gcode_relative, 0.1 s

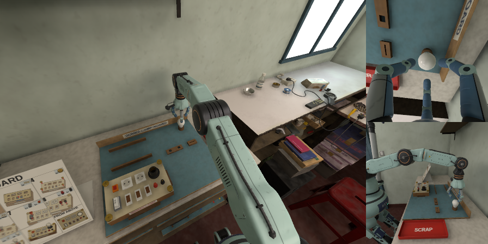R 676 -52 123, 0 0 -100, 96 -26 0, 54, tips 0 -35 147, 30 18 147, -30 18 147. Base. Camera 50 180 732, 67 -26 -70, -36 -93 0

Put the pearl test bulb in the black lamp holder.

G91 G1 X0.6 Y0.7 Z-4.2 A0.0 B0.0 C0.0 S54.5
